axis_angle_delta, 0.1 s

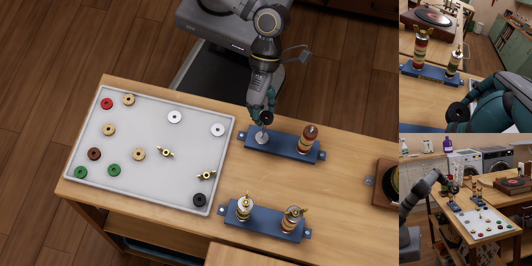R 446 297 142, 8 37 -93, 98 -20 1, 16, tips 13 19 104, 13 59 105, 5 37 56. Base. Camera 920 394 1107, -35 -20 -92, -45 89 -2

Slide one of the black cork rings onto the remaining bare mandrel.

position: -0.1 0.0 -0.9; gripper: 0.1; thumb: 0.0 0.5 -0.1; index: 0.0 -0.4 -0.1; middle: 0.0 0.0 0.0
base: 0.0 0.0 0.0
